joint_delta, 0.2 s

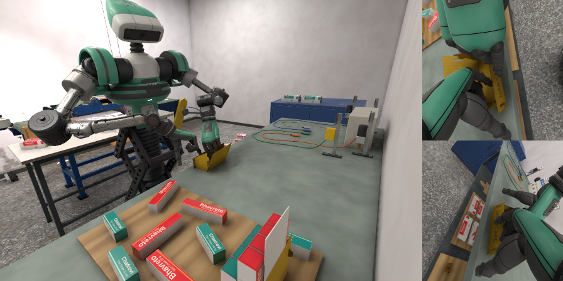R joints 30 51 -51 121 56 -50 -33, 398 -69 35, 32 1 -95, 14 99 6, 62, tips 15 -5 124, 15 100 125, 6 44 74, -10 40 66, -22 39 60. L joints 52 29 -67 104 46 -83 1, 428 37 33, -1 39 -92, -48 80 35, 65, tips 15 12 123, 17 -93 127, 6 -43 74, -10 -40 66, -21 -39 59. Torso joints 332. Base. Camera 965 -585 376, -62 71 -33, 76 64 -5

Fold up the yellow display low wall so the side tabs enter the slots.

R496506502507499502503492t500506500i500493500m500500500r500500500l500500500 L515496492494510490503501t500499500i501498500m500500500r499500500l500500500 B500500500
